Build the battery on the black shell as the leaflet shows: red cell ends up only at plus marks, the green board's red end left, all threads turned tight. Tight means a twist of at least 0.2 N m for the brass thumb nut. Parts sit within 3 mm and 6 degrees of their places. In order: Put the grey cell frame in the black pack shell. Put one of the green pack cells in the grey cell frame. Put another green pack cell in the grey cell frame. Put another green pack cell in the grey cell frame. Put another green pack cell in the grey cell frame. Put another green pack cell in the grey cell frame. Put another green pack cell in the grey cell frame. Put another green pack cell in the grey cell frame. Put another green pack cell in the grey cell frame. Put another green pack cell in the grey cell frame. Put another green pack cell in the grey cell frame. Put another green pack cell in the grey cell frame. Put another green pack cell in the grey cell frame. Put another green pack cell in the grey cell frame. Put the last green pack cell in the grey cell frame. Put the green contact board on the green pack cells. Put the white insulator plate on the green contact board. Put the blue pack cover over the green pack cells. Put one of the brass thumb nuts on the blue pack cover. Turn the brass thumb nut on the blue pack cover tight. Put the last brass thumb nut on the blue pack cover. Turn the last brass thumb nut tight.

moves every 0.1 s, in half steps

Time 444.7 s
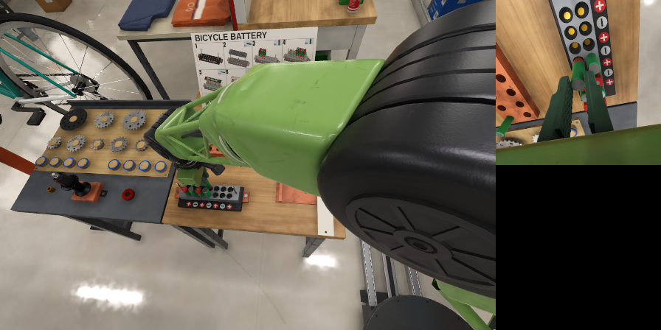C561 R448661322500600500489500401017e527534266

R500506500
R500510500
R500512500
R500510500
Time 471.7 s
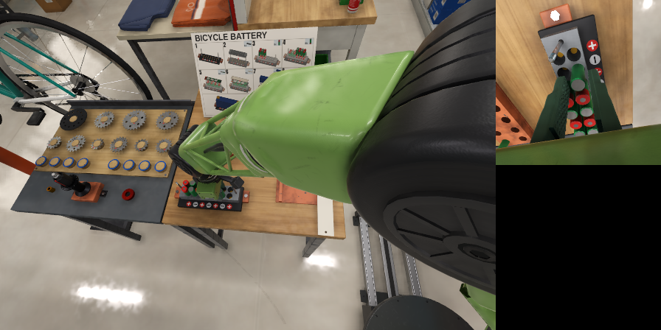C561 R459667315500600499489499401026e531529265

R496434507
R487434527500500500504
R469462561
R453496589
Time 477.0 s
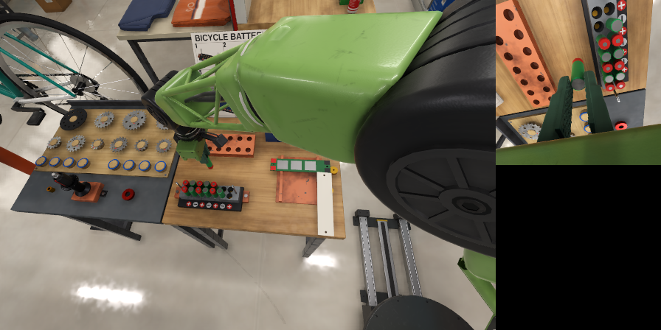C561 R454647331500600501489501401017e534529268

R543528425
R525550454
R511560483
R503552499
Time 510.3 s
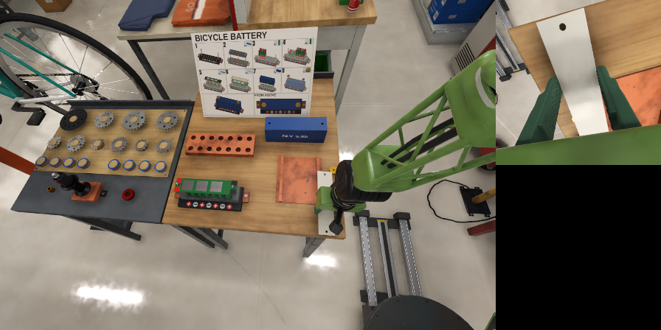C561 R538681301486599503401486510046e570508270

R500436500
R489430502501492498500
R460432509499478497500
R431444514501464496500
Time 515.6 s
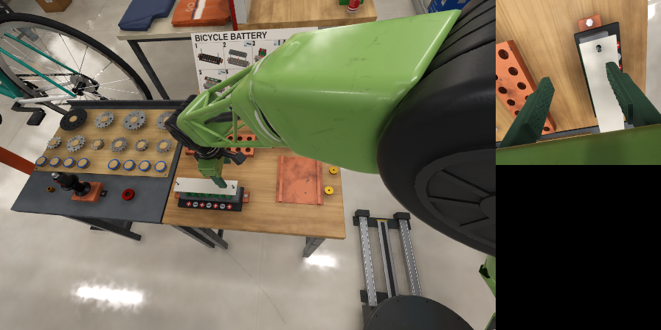C561 R467657327506600499489500401070e535527268

R584502561501500503500
R583502560
R584500561501500503500
R583502563
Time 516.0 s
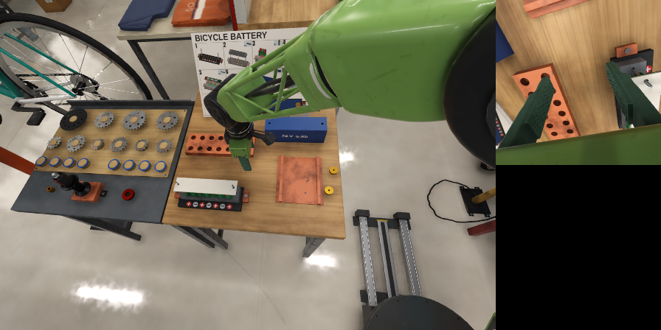C561 R483657339505600499489500401070e546524275

R583502563501500503500
R582502561
R582500561501500503500
R582502561
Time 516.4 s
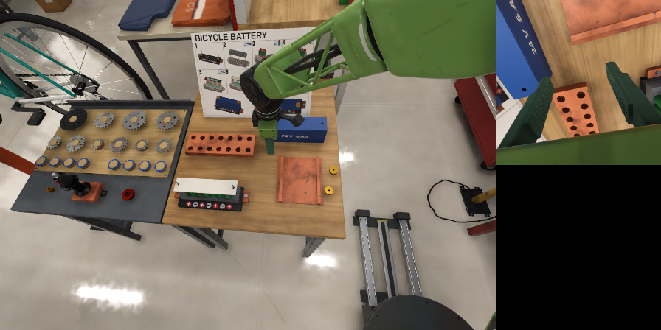C561 R503658354502600500489500401070e557522283

R584502561
R582502561501500503500
R578500559
R573500553
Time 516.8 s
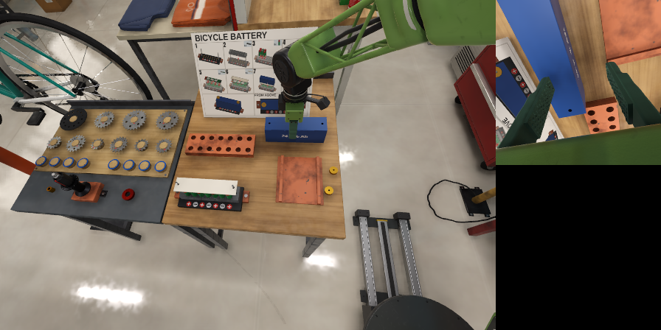C561 R519658365501600500489500401070e568522291

R558502543502500501500
R543502533
R527500520
R515500510
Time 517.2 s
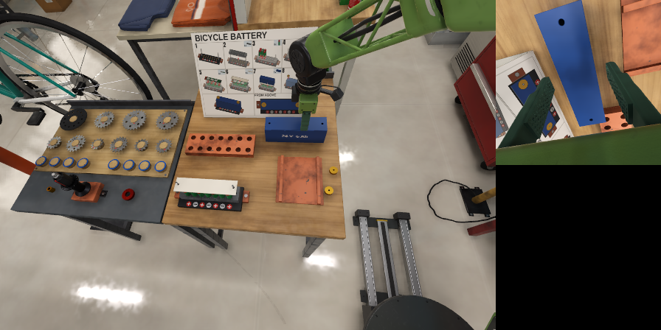C561 R528658372500600500489500401070e574522295

R507500504
R503500502
hold
hold
hold
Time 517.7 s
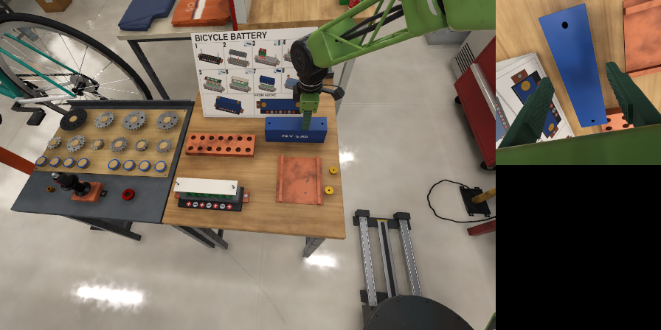C561 R529658373500600500489500401070e574522295

R499512502499498502500
R499524502
R500530500
R500530500
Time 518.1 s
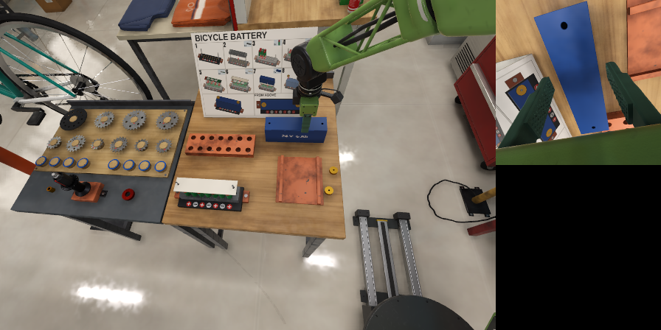C561 R529662373499600500490500401070e573524297

R500528500
R500528500
R501522498
R500520500
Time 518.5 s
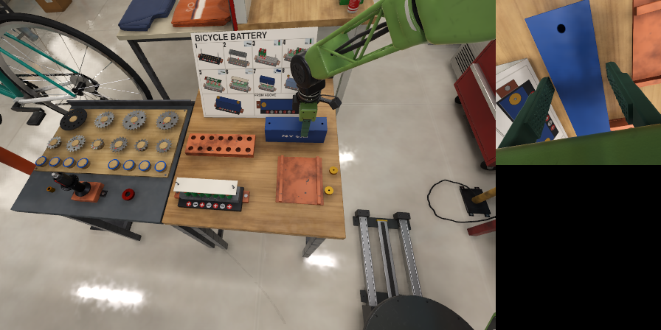C561 R529668373499600500490500401070e572527299

R500512500
hold
hold
R500500500500500500477
hold
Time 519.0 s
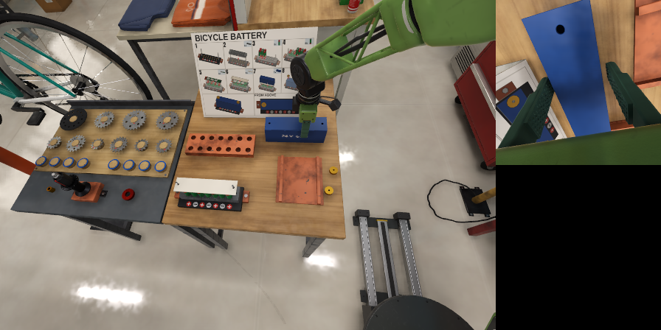C561 R529670373499600500490500401069e572528300

hold
hold
hold
hold
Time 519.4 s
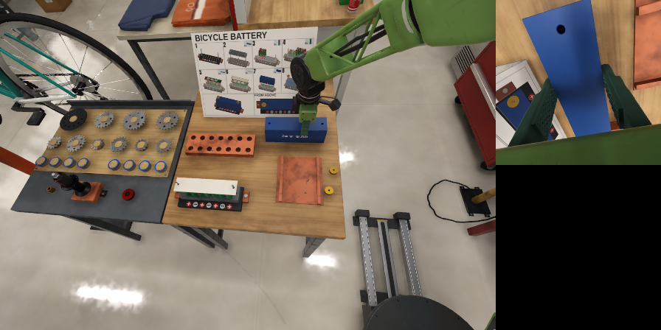C561 R529670373499600500490500401056e572528300

R500492500
R500482500
R500460500
R497436501
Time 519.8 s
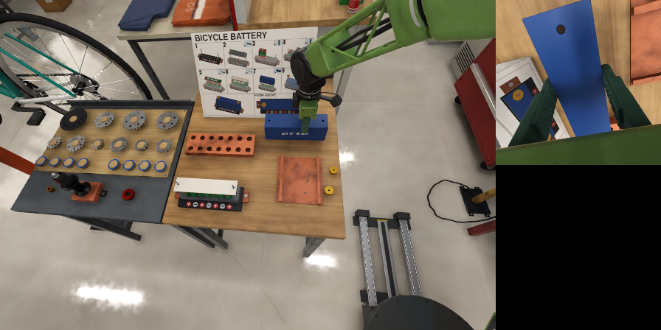C561 R529666373500600500490500401056e573526298

R485420490
R464418474
R442436457
R427460444
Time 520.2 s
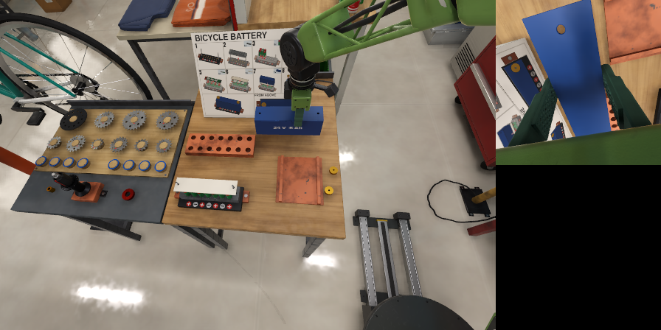C561 R522650368499600500490500401056e572518289

R417482440
R416486439
R417486437
R417488437
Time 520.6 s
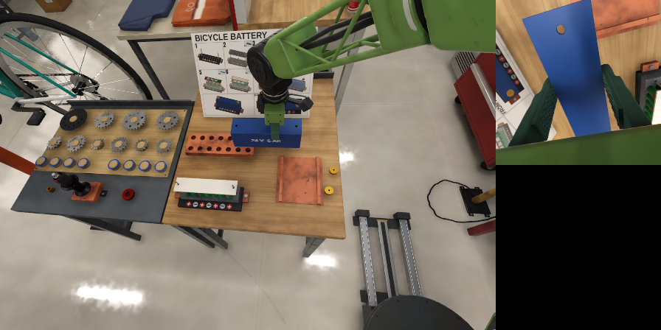C561 R502646353500600500490500401056e563517280

R414490438
R414488438500502500500
R417488437
R417488437
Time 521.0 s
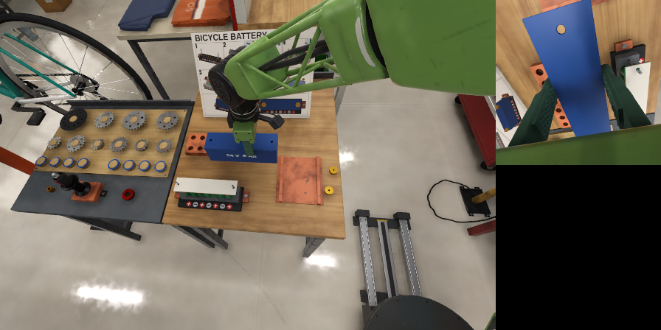C561 R484644340500600500489500401056e554517272

R416488439
R414488438
R418488439
R422488441
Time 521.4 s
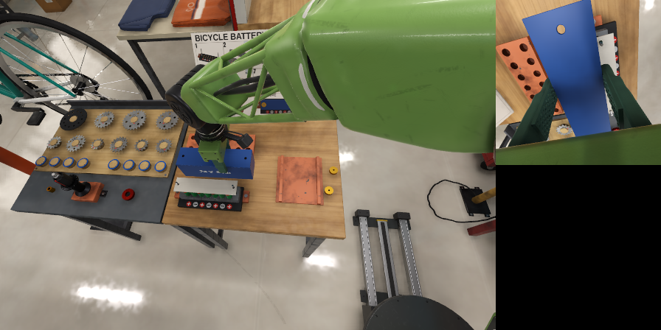C561 R468641328500600500489500401056e544519265

R432492447
R444502458
R463510473
R482514488
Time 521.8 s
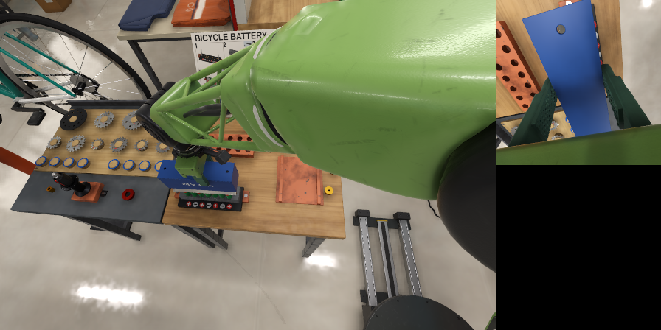C561 R456642318500600500489500401056e538521260

R495510497
R498506499
hold
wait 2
R500500500
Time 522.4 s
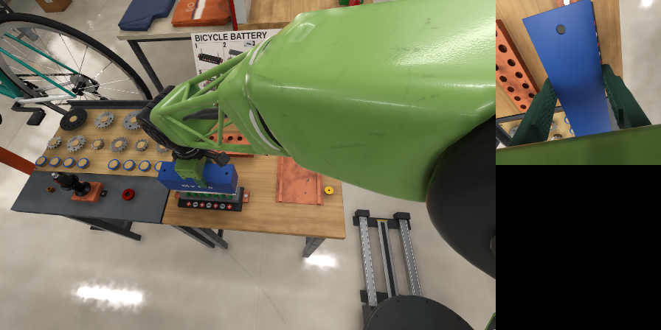C561 R455643318500600500489500401056e537522260

R500502500
R502506501
R503510499501498503500
R501510498
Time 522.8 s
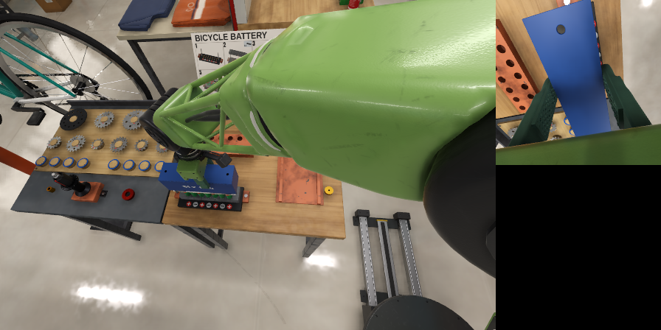C561 R456645318499600500490500401056e537522261

R500510500500500500500
R499510502
R500512500
R500510500
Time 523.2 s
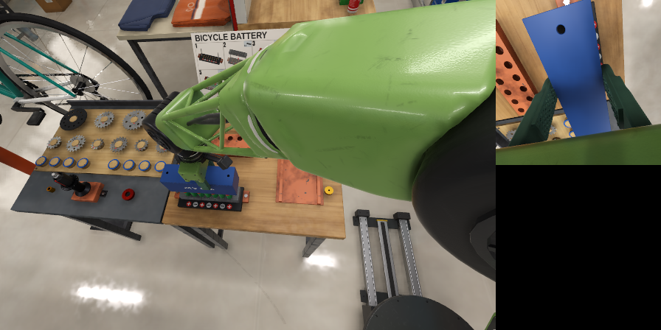C561 R455647318499600500490500401056e536523261

R498510499
R500510500
R500510500
R500512500
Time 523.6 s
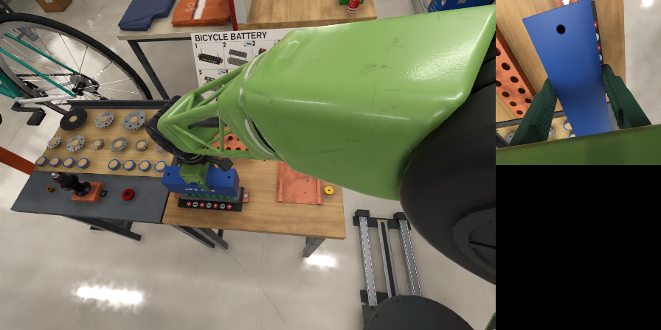C561 R455650318499600500490500401056e535524262

R500512500
R500510500
R500510500
R500510500
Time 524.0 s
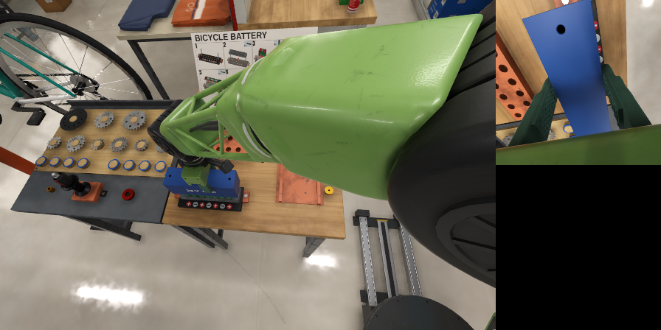C561 R455653318499600500490500401056e534525262

R500510500
R500510500
R501510498
R500510500
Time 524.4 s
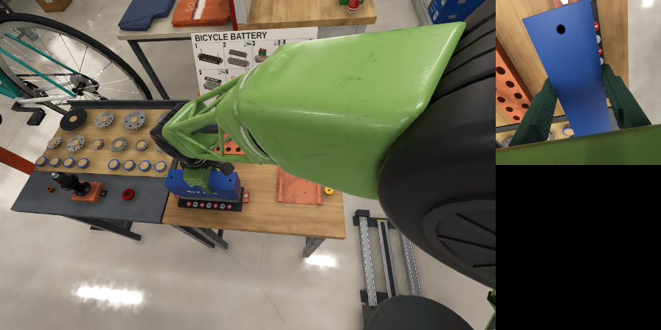C561 R455655318499600500490500401056e533526263

R500510500
R500510500
R500510500
R500512500
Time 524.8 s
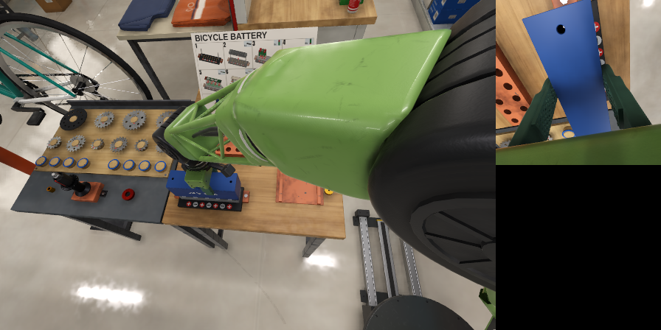C561 R455657318499600500490500401056e533527263

R500512500
R500510500
R500510500
R500510500
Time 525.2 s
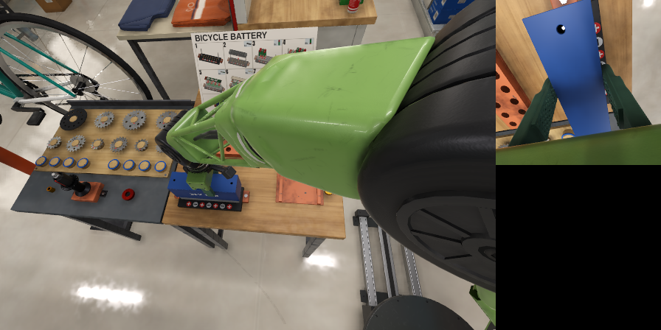C561 R455660318499600500490500401056e532528264

R500510500
R500510500
R500510500
R500510500
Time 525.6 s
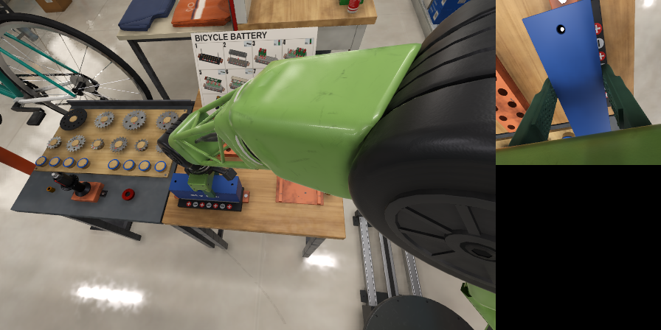C561 R455663318499600500490500401056e531529265

R500510500
R500510500
R500510500
R500510500
